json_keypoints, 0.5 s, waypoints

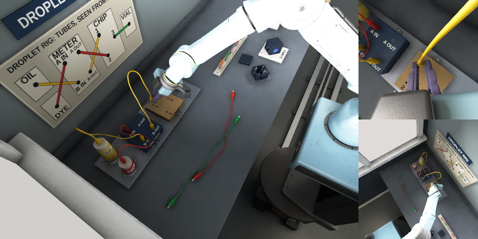R 715 293 922, 44 48 -76, 74 -67 0, 12. Camera 351 620 1545, 32 -41 -85, -84 -54 -6
{"arm": {"points": [662.2, 235.8, 1012.8, 703.0, 304.2, 921.6, 726.7, 282.6, 921.6]}}

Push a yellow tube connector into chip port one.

{"arm": {"points": [662.2, 235.5, 1005.8, 707.3, 299.9, 914.5, 722.1, 286.4, 914.5]}}
